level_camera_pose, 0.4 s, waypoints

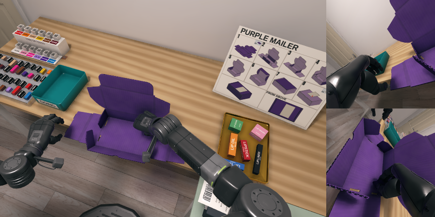R -51 720 384, 13 96 27, -86 -3 51, 0, tips 15 44 121, 19 58 125, 4 54 123, -12 53 122, -22 52 108. L -379 689 373, 3 84 55, 0 55 -84, 36, tips 15 -21 124, 21 -73 125, 4 -73 126, -12 -73 122, -28 -75 109. Base. Camera 754, 1 83 56, 100 -2 0
R487680346513596527414497551000t500500500i500500500m500500500r500500500l500500500 L405672343503584555500555416036t500500500i500500500m500500500r500500500l500500500 B500500500

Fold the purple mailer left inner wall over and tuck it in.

R488684346513596523414500551000t502517492i501485494m500497499l495503501 L402680342484576563521565427036
